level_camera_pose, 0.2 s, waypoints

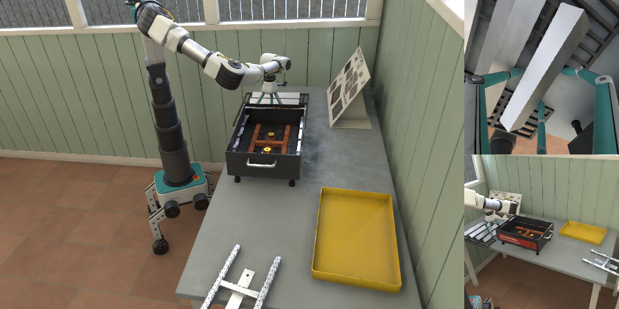R 120 890 1589, -2 100 -5, -21 -6 -98, 93, tips 0 -53 199, 46 27 199, -46 26 199. Base. Camera 908, -5 57 82, 100 9 0
R530722647498600495479494402093t500500500i500500500m500500500 B500500500

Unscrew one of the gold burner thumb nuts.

R530722647498600495479494402092i499499500m501500500
